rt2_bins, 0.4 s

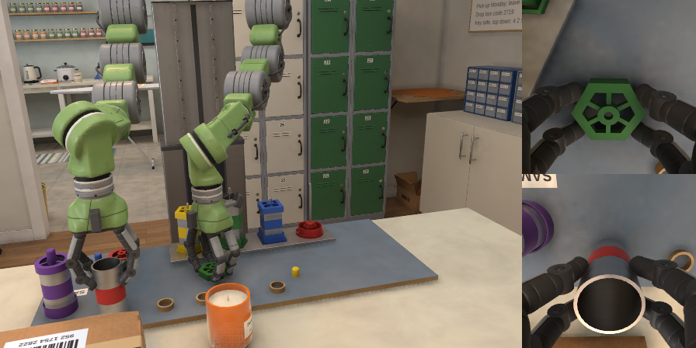R 654 -251 952, 0 0 -100, -2 100 0, 32, tips 19 -24 147, 18 24 146, -18 25 147, -18 -25 146. L 565 -60 887, 0 1 -100, 86 51 0, 40, tips 18 28 146, 18 -28 147, -18 -28 146, -18 27 146. Base. Camera 1380 -141 1335, -93 21 -30, 23 97 -3

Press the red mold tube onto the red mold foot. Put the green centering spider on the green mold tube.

0 124 137 151 128 129 126 224 128 130 126 128 125 127 128 125 127 128 131 127 128 141 153 127 128 126 208 128 123 127 128 134 126 128 134 126 128 122 126 128 128 128
